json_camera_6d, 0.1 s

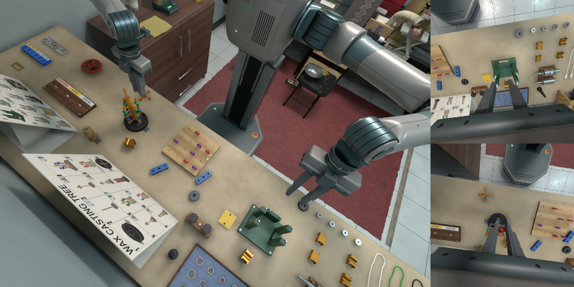R -294 -207 815, -14 48 86, 81 56 -18, 21. L 237 151 609, -27 62 74, 81 56 -18, 35. Base. Camera 1696, 12 -46 -88
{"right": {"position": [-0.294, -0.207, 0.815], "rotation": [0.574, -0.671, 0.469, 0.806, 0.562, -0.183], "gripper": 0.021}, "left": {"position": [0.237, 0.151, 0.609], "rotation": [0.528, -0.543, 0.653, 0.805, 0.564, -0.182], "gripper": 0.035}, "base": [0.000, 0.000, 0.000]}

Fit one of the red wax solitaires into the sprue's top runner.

{"right": {"position": [-0.318, -0.203, 0.819], "rotation": [0.575, -0.670, 0.470, 0.805, 0.566, -0.178], "gripper": 0.000}, "left": {"position": [0.237, 0.152, 0.608], "rotation": [0.528, -0.544, 0.653, 0.806, 0.564, -0.182], "gripper": 0.035}, "base": [0.000, 0.000, 0.000]}
